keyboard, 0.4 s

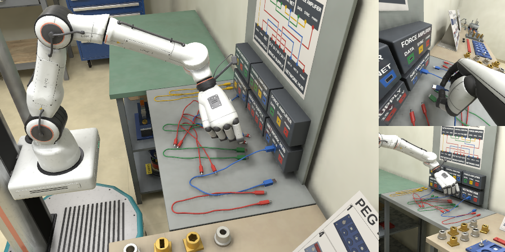R 140 698 818, 37 93 10, 16 4 -99, 0, tips 23 52 154, 27 82 158, 9 64 89, -15 61 79, -32 59 72. Base. Camera 775, -2 62 78, 100 3 0

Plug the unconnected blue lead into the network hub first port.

> d29 f21 s3
